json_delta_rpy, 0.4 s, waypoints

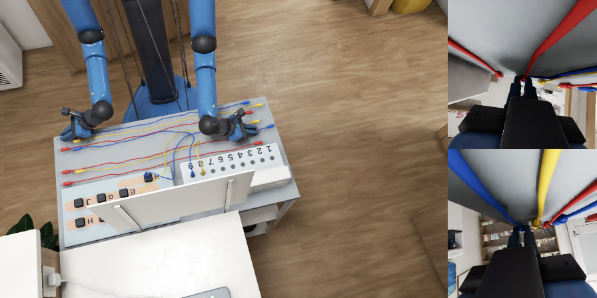R 362 -398 18, 0 -82 -58, 100 0 0, 12. L 503 329 21, 0 82 -57, -100 0 0, 12. Base. Camera 1074 27 1248, -39 12 -91, 24 97 3

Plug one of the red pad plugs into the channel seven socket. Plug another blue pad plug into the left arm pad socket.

{"right": {"position": {"x": 13.0, "y": 10.6, "z": 27.2}, "rotation": {"roll": 3.2, "pitch": -2.4, "yaw": -0.6}, "grip": 0.00}, "left": {"position": {"x": 3.5, "y": -5.9, "z": 17.4}, "rotation": {"roll": -4.1, "pitch": -1.1, "yaw": 1.5}, "grip": 0.00}, "base": {"forward": 0.0, "left": 0.1, "turn_left": 0.0}}
